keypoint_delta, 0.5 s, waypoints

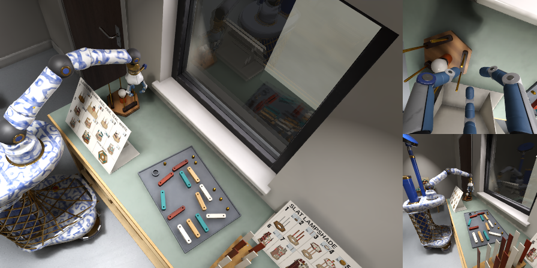R -178 1243 1053, 0 100 1, 49 1 -87, 43, tips 0 -30 147, 26 15 146, -26 15 147. Base. Camera 1423, 13 83 54, 99 -15 0

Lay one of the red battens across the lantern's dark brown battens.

R559519394474501456527500543t500500500i500500500m500500500 B500500500
